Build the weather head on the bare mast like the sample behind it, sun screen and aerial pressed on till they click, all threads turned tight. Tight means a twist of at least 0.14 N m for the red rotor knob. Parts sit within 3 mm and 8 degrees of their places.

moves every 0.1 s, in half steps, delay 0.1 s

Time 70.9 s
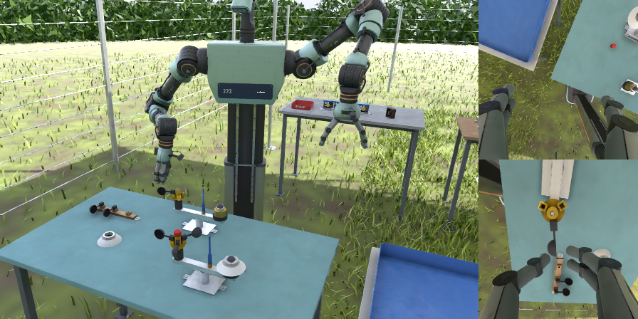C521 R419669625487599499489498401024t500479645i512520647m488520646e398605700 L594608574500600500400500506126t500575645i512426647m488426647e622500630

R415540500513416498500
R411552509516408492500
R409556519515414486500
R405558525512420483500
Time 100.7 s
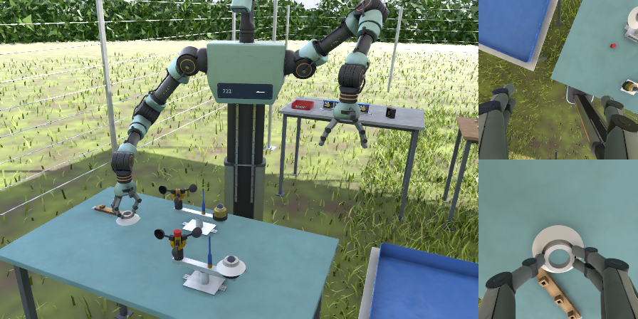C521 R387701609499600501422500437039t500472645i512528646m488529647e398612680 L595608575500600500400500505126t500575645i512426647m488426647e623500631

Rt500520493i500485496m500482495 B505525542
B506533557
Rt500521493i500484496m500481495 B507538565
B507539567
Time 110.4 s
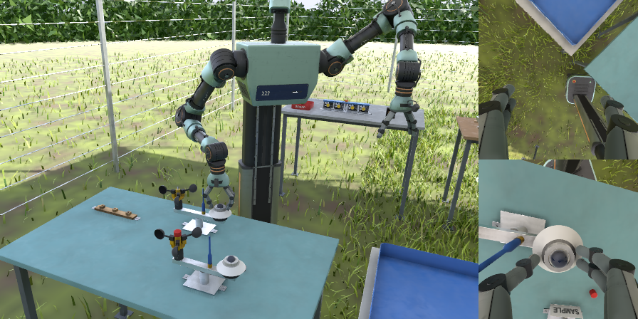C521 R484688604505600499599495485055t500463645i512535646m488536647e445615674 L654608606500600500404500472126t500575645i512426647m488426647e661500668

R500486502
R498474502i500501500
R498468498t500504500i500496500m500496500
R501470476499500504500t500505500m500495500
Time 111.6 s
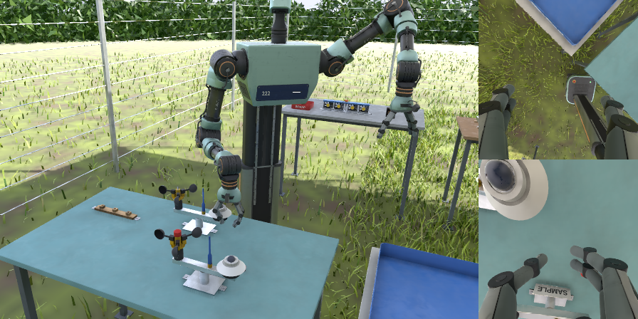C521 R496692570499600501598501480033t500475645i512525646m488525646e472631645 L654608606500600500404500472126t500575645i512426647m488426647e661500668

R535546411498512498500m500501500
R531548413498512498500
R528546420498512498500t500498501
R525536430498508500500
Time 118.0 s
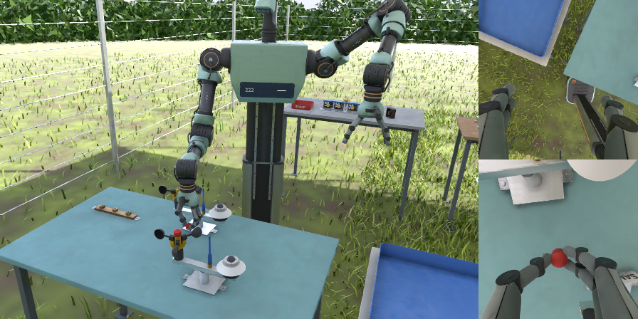C521 R452690582500600500597500475015t500483645i512515647m488515647e460629660 L617608582500600500400500506126t500575645i512426647m488426647e645500639

R461430587500402500500t500515494i500488496m500489496
R465434585501396502500t500516493i500487495m500487495
R469438581501394502500t500517493i500486495
R474444576504394503500
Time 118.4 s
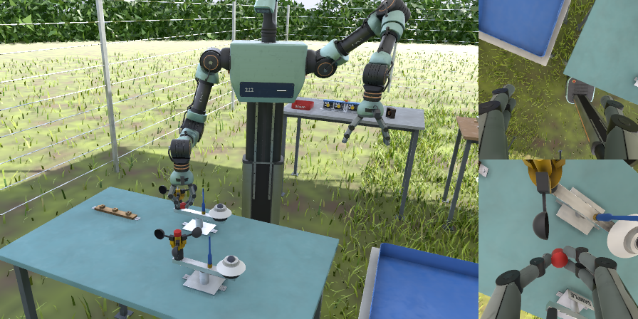C521 R446678597499600499592501538015t500483645i512515647m488515647e446627677 L617608583500600500400500506126t500575645i512426647m488426647e645500639

R478450572504394503500
R481458568503396501500
R480466566504394500500
R482476561504400500500
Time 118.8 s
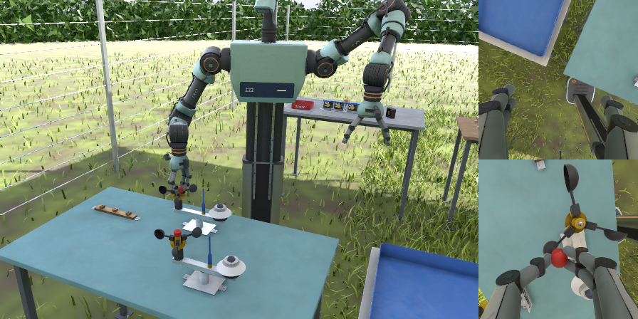C521 R442669612498600500541501591014t500483645i512515647m488515647e430618690 L617608583500600500400500506126t500575645i512426647m488426647e645500639

R485488555504414498500
R490498550504432498500
R498506539501458497500t500514494i500488495m500488495
R503506528501480497500t500511495i500490496m500490496
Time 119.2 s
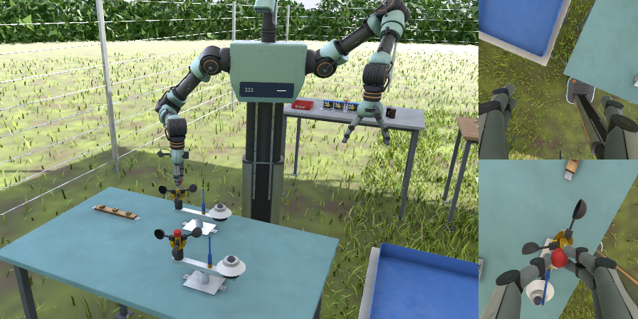C521 R440668622498600501491499600015t500483645i512515647m488515647e417606697 L617608583500600500400500506126t500575645i512426647m488426647e645500639

R504504516i500490497
hold
hold
R499498503
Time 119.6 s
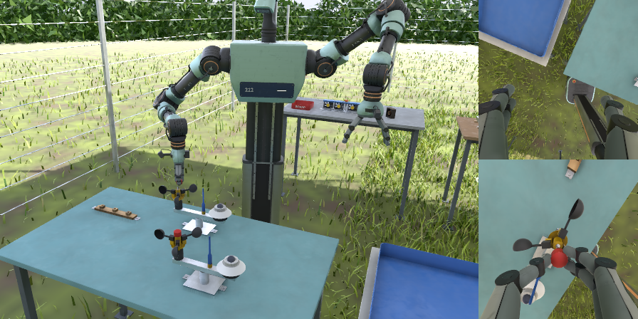C521 R440669623499600501489498599015t500483645i512515647m488515646e417605698 L617608583500600500400500506126t500575645i512426647m488426647e645500639

hold
hold
hold
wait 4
R496502500
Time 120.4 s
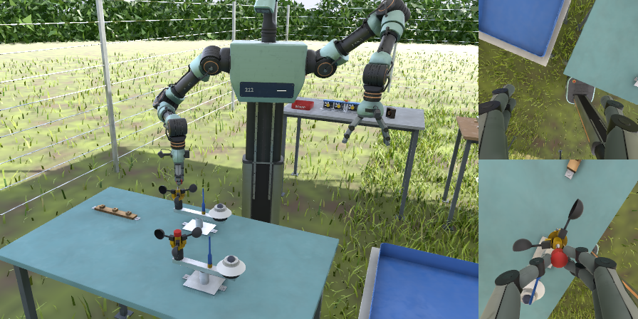C521 R440669624499600502489498599015t500483645i512515647m488515646e416605698 L617608583500600500400500506126t500575645i512426647m488426647e645500639

R491506500501500502500
R491510500
R493514499
R496516500
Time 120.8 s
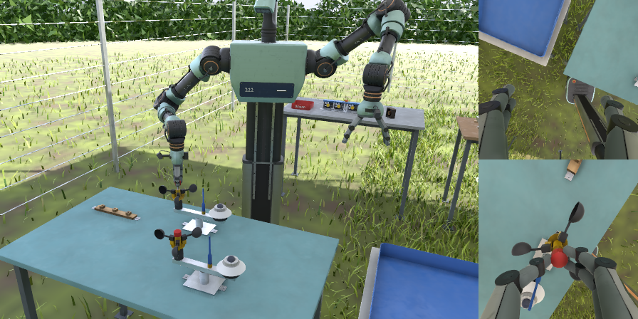C521 R438672623498600502489498599015t500483645i512515647m488515646e418606698 L617608583500600500400500506126t500575645i512426647m488426647e645500639

R498516501
R499512503
R499510503t500512496m500491497
R499506503
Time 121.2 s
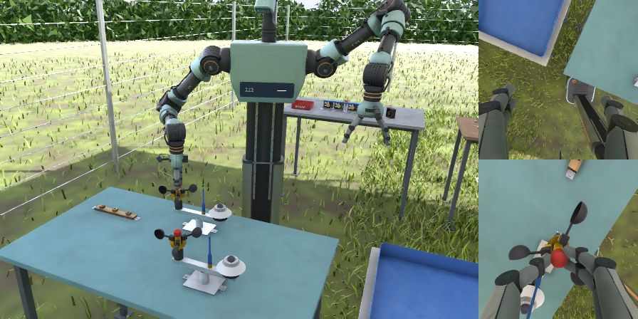C521 R438674623498600502489498599015t500483645i512515647m488515646e420608699 L617608583500600500400500506126t500575645i512426647m488426647e645500639

hold
Rt500514495i500490496m500489496
Rt500515494i500488496m500488496
Rt500517493i500487495m500487495
hold
R496502502500508500500t500519492i500486494m500486494
R497500504497544499500t500520491i500485494m500484494
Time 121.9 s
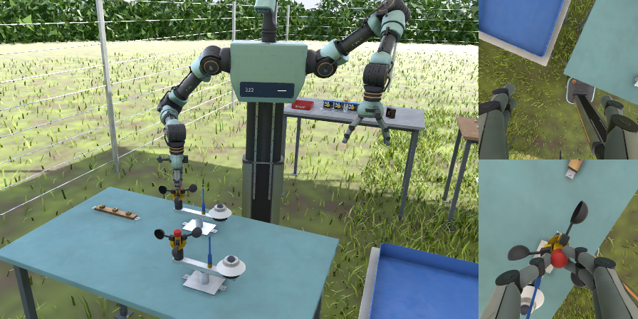C521 R438674623498600502491498600014t500483645i512514647m488514646e421609699 L617608583500600500400500506126t500575645i512426647m488426647e645500639

R498500505495584498500m500484493
R498500505495608498500t500521490
R498500505497616499500i500485494
R497500504499618498500
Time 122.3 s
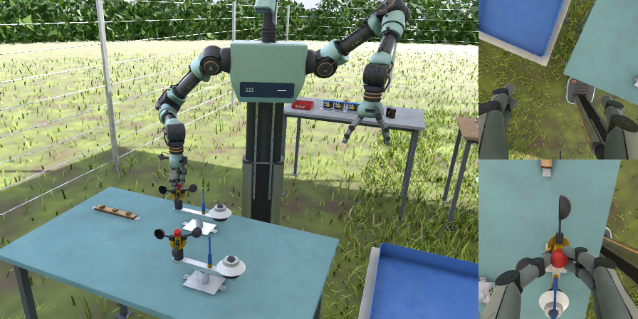C521 R438674623500600500547500588014t500483645i512514646m488514646e418606700 L617608583500600500400500506126t500575645i512426647m488426647e645500639

R499500503500620500500
R499500503500616500500
R499500503498616501500
R499500503498616501500t500519492i500486495m500486495
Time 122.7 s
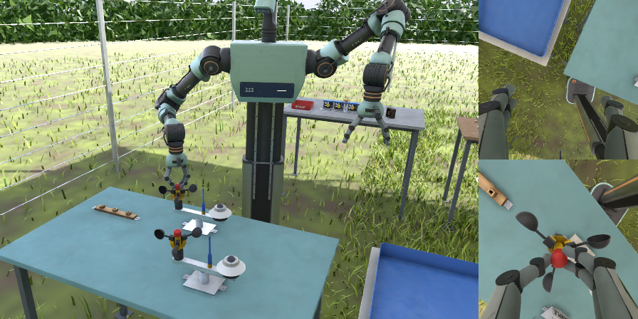C521 R438674623500600500599500513014t500483645i512514646m488514646e418605700 L617608583500600500400500506126t500575645i512426647m488426647e645500639

R499500503500616500500t500515494i500489496m500488496
R499500503500616500500t500518492i500487495m500487495
R499500503500618500500t500520491i500485494m500485494
R499500503498616501500m500484494
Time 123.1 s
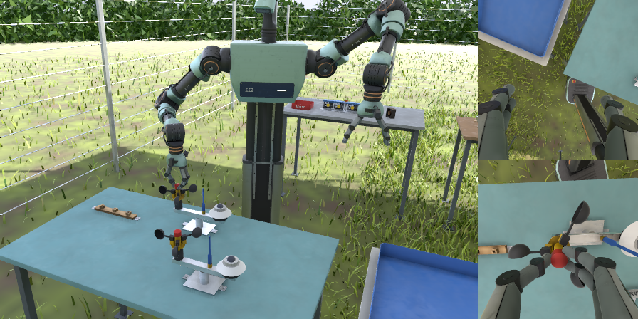C521 R438674624500600500576500435014t500483645i512514646m488514646e418605700 L617608583500600500400500506126t500575645i512426647m488426647e645500639

R498502501498616501500
R498502501500616500500
R498500501500618500500
R498500501500618500500
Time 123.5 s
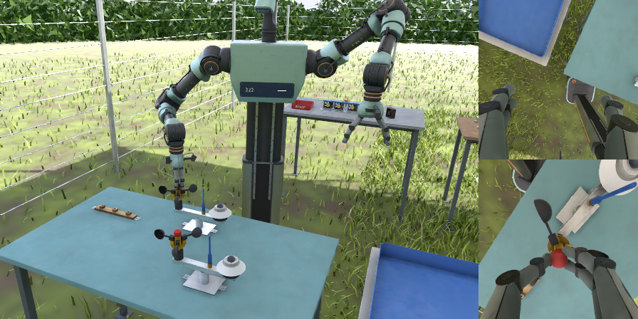C521 R438675624500600500513500401014t500483645i512514646m488514646e418606700 L617608583500600500400500506126t500575645i512426647m488426647e645500639

R498502501500618500500
R498502501500618500500
R496500502500618500500
R496500502499616498500
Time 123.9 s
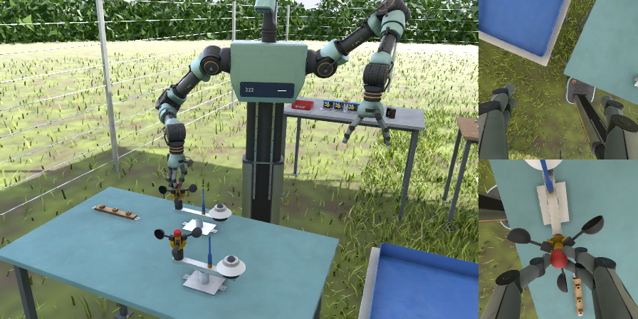C521 R439675624500600500435499424014t500483645i512514646m488514646e418606700 L617608583500600500400500506126t500575645i512426647m488426647e645500639

R496502502499618498500
R496502502500618500500
R496500502500616500500
R496502502500618500500
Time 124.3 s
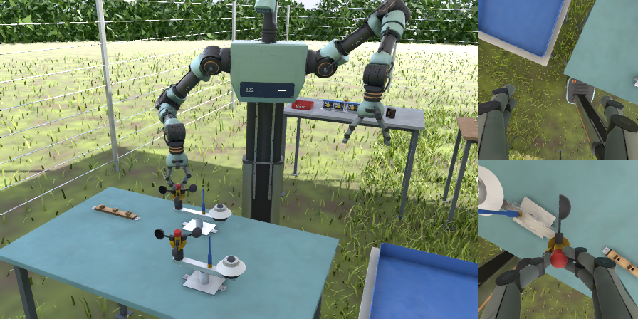C521 R439675623500600500400500498014t500483645i512514646m488514646e418606700 L617608583500600500400500506126t500575645i512426647m488426647e645500639

R497502504500616500500t500517493i500488496m500488495
R497500504499618498500t500507498i500495499m500495499
R497502504499614498500t500499500i500501500m500501500
R497502504502576499500t500498500i500502500m500502500
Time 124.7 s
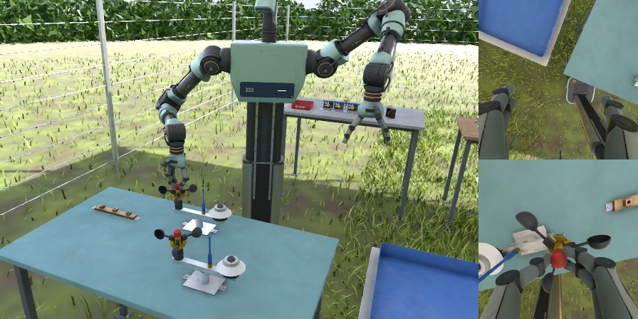C521 R438675623500600499438500578016t500481646i512514647m488515646e418606700 L617608583500600500400500506126t500575645i512426647m488426647e645500639

R499502503502528499500t500498500i500503500m500503500
R499502503500464500500t500497499i500505500m500504500
R499500503500414500500t500495499i500509500m500507500
R501498502500386500500t500495500i500507500
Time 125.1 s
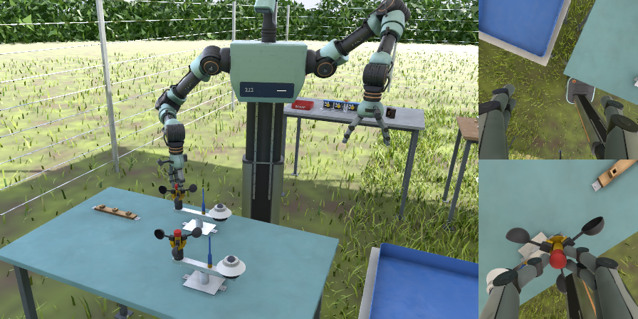C521 R438675623500600500434500575023t500478645i512518647m488518646e419606700 L617608583500600500400500506126t500575645i512426647m488426647e645500639

R501498502500380500500t500498500i500504500
R501498502500382500500
R501498502500380500500t500501500
R501498502500380500500
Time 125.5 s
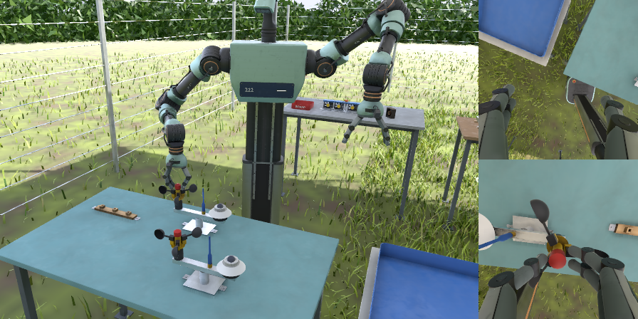C521 R438675623500600500400500500031t500475645i512523647m488523646e419606700 L617608583500600500400500506126t500575645i512426647m488426647e645500639

R499498503500382500500
R500498504500380500500
R499498503500378500500
R499498503500382500500
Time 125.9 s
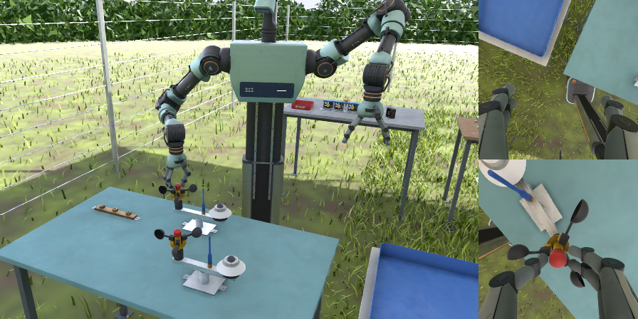C521 R438675624500600500443500418030t500476645i512523647m488523646e418606700 L617608583500600500400500506126t500575645i512426647m488426647e645500639

R499498503500382500500
R501500502500380500500
R500500500500380500500
R498498501500380500500
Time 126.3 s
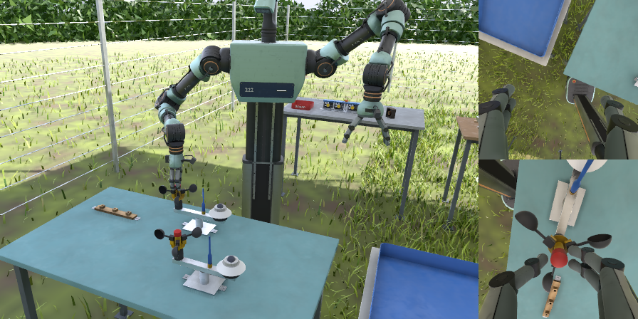C521 R438675624500600500524500403030t500476645i512523647m488523646e418606700 L617608583500600500400500506126t500575645i512426647m488426647e645500639

R499498503500382500500
R499498503500380500500
R501498502500380500500
R501498502500380500500
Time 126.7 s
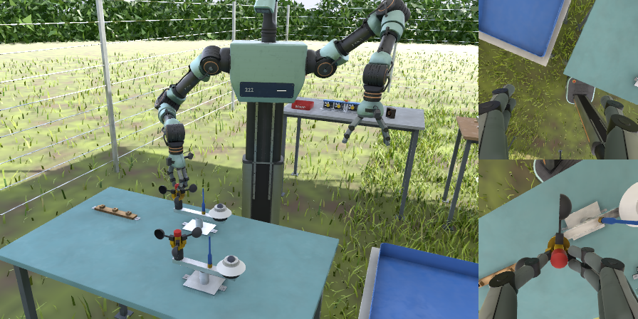C521 R438675624500600500584500446030t500476645i512523647m488523646e418605700 L617608583500600500400500506126t500575645i512426647m488426647e645500639

R501500502500382500500
R498500501500380500500
R498498501498380501500
R501498502498380501500
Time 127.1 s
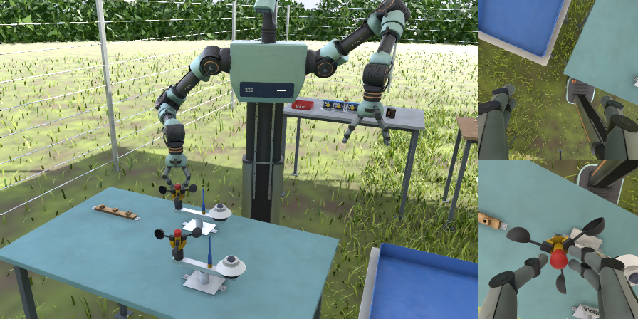C521 R438675623500600500596500527030t500476645i512523647m488523646e418606700 L617608583500600500400500506126t500575645i512426647m488426647e645500639

R501498502500382500500
R501498502501382502500t500501500i500498500m500499500
R499498503501382502500t500504500i500495500m500496500
R501498502500380500500t500504500
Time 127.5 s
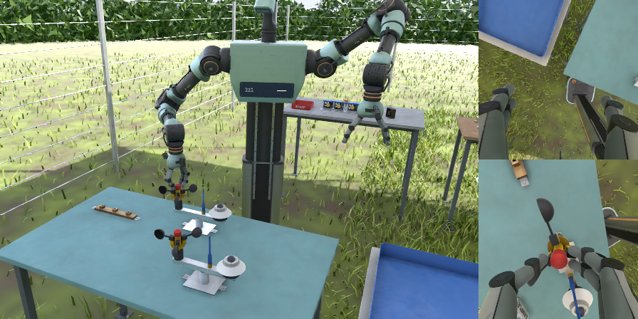C521 R438675623500600500542500591029t500476645i512522647m488523646e418606700 L617608583500600500400500506126t500575645i512426647m488426647e645500639

R501498502500412500500t500504500i500495500m500496500
R501500502500456500500t500504500i500495500m500496500
Rt500504500i500495500m500496500
Rt500499500i500495500m500496500
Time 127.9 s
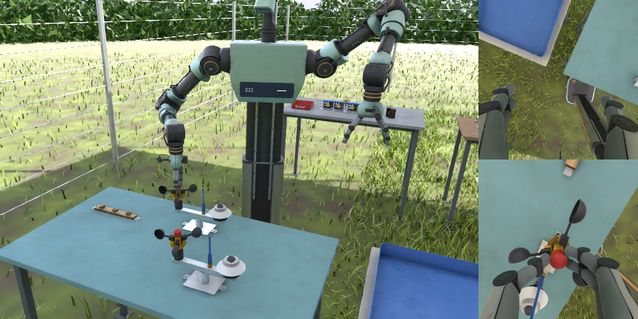C521 R438675623500600500493500600019t500481645i512516647m488518646e419607700 L617608583500600500400500506126t500575645i512426647m488426647e645500639

Ri500495500m500501500
R499498503500530500500t500506498i500496499m500496499
R499498503498576501500t500516494i500492496m500491496
R501500502498608501500t500515495m500491497
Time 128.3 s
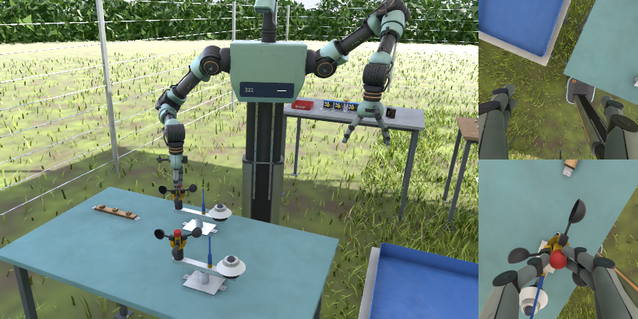C521 R438675623500600500507500600017t500481645i512513647m488517646e419606700 L617608583500600500400500506126t500575645i512426647m488426647e645500639

R501500502499618498500i500492496m500490496
R499498503499620498500t500514494i500491496m500490496
R499498503500620500500t500516493i500489495m500488495
R501498502500618500500t500518492i500487495m500486495
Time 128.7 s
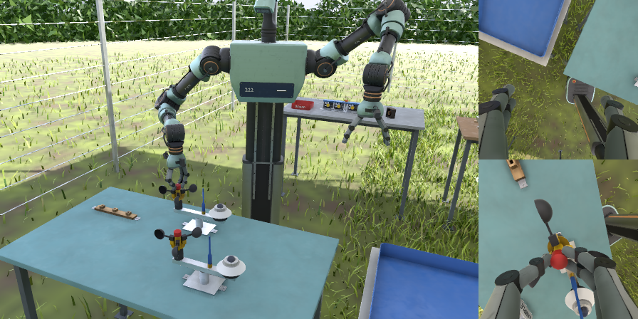C521 R438675623500600500585500552015t500483645i512513646m488516646e418606700 L617608583500600500400500506126t500575645i512426647m488426647e645500639

R501498502500620500500
R501498502500620500500t500518492m500485495
R500498500500618500500t500519491i500486494
R500498500498620501500m500485494
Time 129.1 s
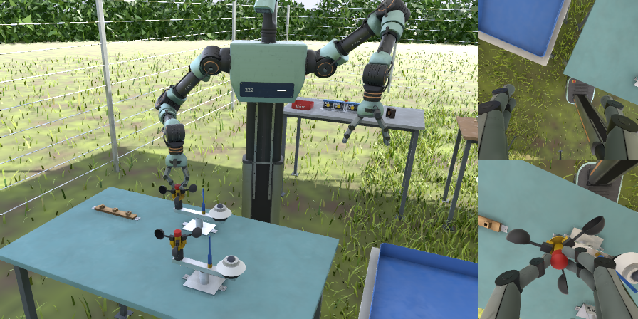C521 R438675624500600500595500470014t500483645i512513646m488516646e419606700 L617608583500600500400500506126t500575645i512426647m488426647e645500639

R498498501498620501500
R498498501500618500500
R498498501500618500500i500485494
R498498501500622500500
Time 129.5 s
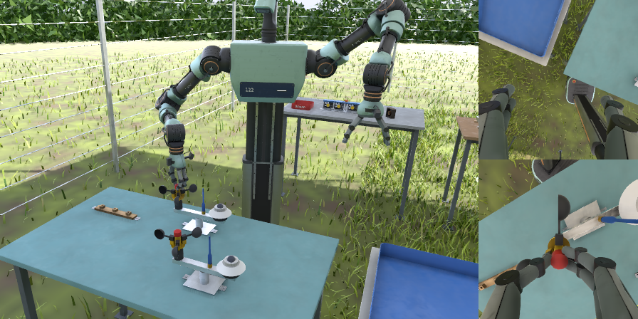C521 R438675624500600500550500413014t500483644i512513646m488516646e419606700 L617608583500600500400500506126t500575645i512426647m488426647e645500639

R498498501498620501500
R496498500498620501500
R496498502500618500500
R496498502500620500500
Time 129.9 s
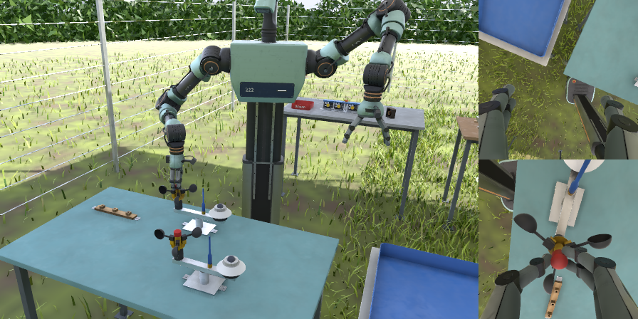C521 R439675624500600500457500410014t500483644i512513646m488516646e419606700 L618608583500600500400500506126t500575645i512426647m488426647e645500639

R496498502500618500500
R495498503500622500500
R495498503500622500500
R496498505500620500500
